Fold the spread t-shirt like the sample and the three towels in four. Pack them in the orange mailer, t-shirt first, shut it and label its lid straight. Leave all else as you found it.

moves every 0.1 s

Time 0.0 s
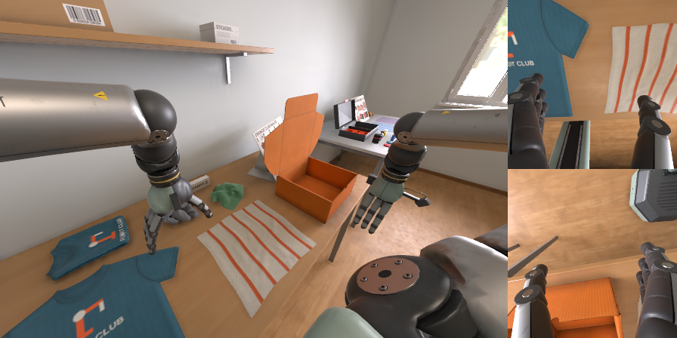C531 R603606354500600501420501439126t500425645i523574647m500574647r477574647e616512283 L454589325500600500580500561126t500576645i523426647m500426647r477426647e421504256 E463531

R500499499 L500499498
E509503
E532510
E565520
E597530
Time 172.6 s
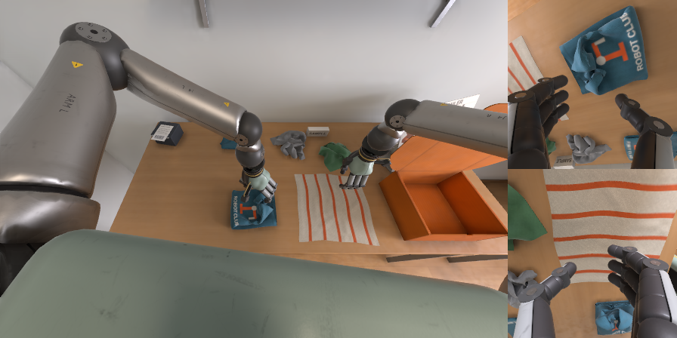C557 R593648334500600500500500400045t500468645i523530647m500530647r477530647e630545279 L503645318511599500411510545067t500542645i523458647m500458647r477458647e432536330 E507557

L481499501501505502500e492494497
L489500500501503501500t500501500
hold
hold
hold
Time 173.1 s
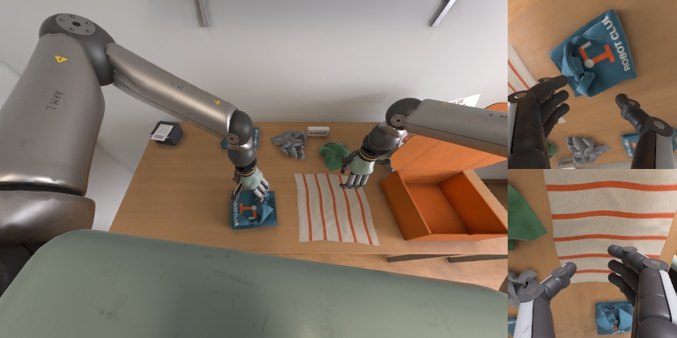C557 R593647334500600500500500400045t500468645i523530647m500530647r477530647e630545279 L498644319509600500414508550067t500543645i523458647m500458647r477459647e429533329 E507557

L499499499
hold
R498499499
hold
R498499499
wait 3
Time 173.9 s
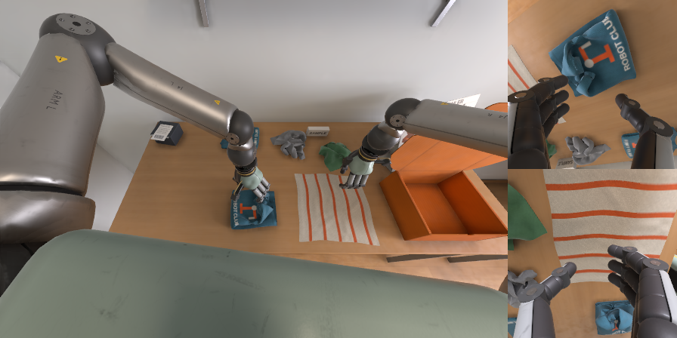C557 R593647334500600500500500400045t500468645i523530647m500530647r477530647e630545279 L498644319509600500413508550067t500543645i523458647m500458647r477459647e429533329 E507557

L498501499500503501500t500499500
L496502499500506501500t500495500i500502500m500502500r500503500
L495504499500509501500t500497500i500503500m500503500
L495505498501511501500i500501500m500501500r500501500
L494507498501513502500t500495500i500504500m500503500r500503500
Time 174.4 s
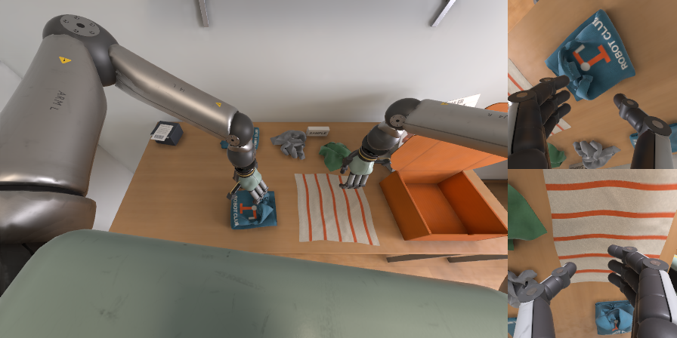C557 R593647334500600500500500400045t500468645i523530647m500530647r477530647e630545279 L496647319507600500422506562062t500540645i523460647m500460647r477461647e430534329 E507557

L494508498501514502500t500497500i500503500r500503500
L494509498501515502500t500495500i500505500m500505500r500505500
L494510498501515502500t500495500i500505500m500505500r500505500
L495511498501515502500t500495500i500505500m500505500r500505500
L496512498501515502500t500494500i500505500m500505500r500505500e510503502
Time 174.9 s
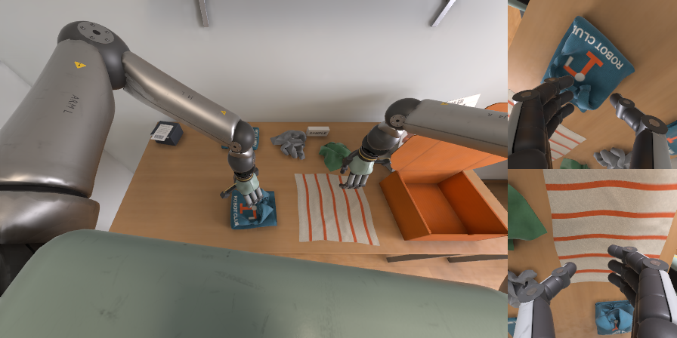C557 R593647334500600500500500400045t500468645i523530647m500530647r477530647e630545279 L494653318503600500442502582050t500534645i523466647m500466647r477467647e433536330 E507557

L496512498501514502500t500494500i500505500m500505500r500505500e510503502
L496512498500515502500t500494500i500505500m500506500r500505500
L495514497500515501500t500494500i500506500m500506500r500505500e503513501
L496514497501515500500t500494500i500506500m500506500r500505500e498519501
L496514497501515500500t500495500i500506500m500506500r500505500e498520501
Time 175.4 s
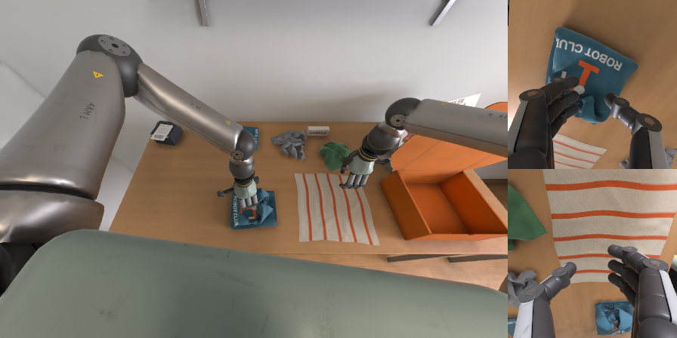C557 R593647334500600500500500400045t500468645i523530647m500530647r477530647e630545279 L492659317500600500465500594036t500527645i523473647m500473647r477473647e435540330 E507557

L496515497500515500500t500495500i500506500m500506500r500505500e499519501
L497518497500515500500t500495500i500506500m500506500r500505500e499518501
L498519498500515500500t500495500i500506500m500506500r500505500e499519501
L499519498500513500500r500505500
L500518499500511500500t500496499i500502499m500502499r500502500
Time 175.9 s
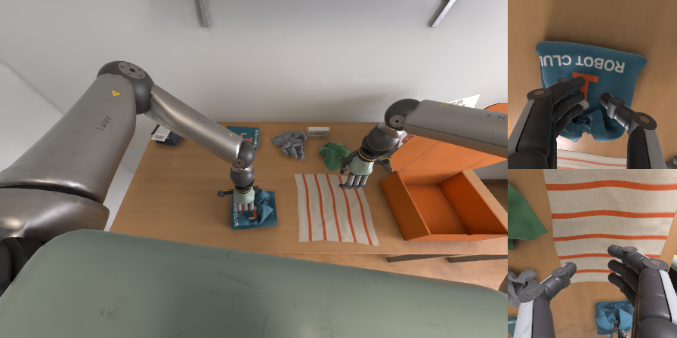C557 R593648334500600500500500400045t500468645i523530647m500530647r477530647e630545279 L491671317500600499494500600021t500520645i523482647m500482647r477481647e435551331 E507557

L503516499501507500500t500499500i500501500m500501500r500503500
L505512499501504500500t500501500r500501500e503514500
L506506498t500501500i500499500
L506501499t500502500m500499500r500499500
L508500500t500502500i500498500m500498500r500498500
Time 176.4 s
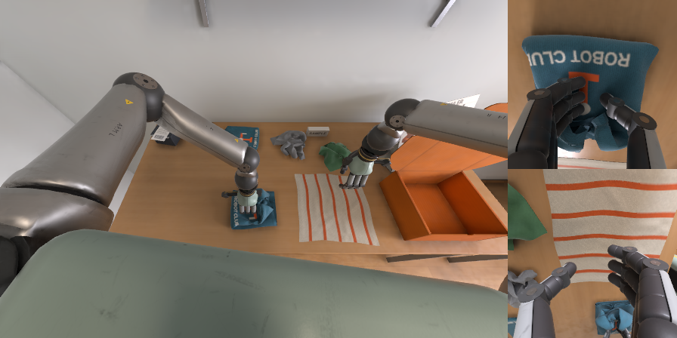C557 R593647334500600500500500400045t500468645i523530647m500530647r477530647e630545279 L495675317499600500500500600021t500520645i523482647m500482647r477482647e439556331 E507557

L510500499t500501500i500499500m500499500r500499500
L512499499t500504500i500496500m500496500r500496500
L512499499t500501500i500499500m500499500r500499500
L510499499t500504500i500496500m500496500r500496500
L508499499t500501500i500499500m500499500r500499500
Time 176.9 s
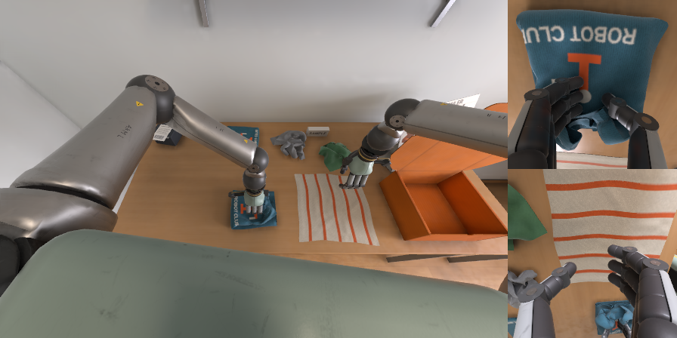C557 R593647334500600500500500400045t500468645i523530647m500530647r477530647e630545279 L501675316499600500500500600027t500523645i523478647m500479647r477478647e444557331 E507557

L506499499t500504500i500496500m500496500r500496500
L505499499t500501500i500499500m500499500r500499500
L504499499t500504500i500496500m500496500r500496500
L504500499t500501500i500499500m500499500r500499500
L504500499t500504500i500496500m500496500r500496500
